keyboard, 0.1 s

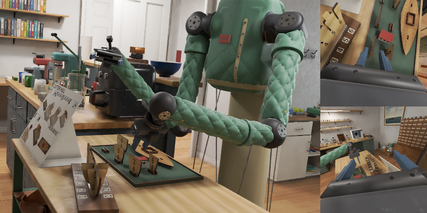R -230 71 1612, -2 7 -100, -99 -15 1, 110. L -41 341 1265, -31 79 53, 87 0 50, 32. Base. Camera 466, 1 15 99, 100 -9 0

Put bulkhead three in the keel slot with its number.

L> a1 f2
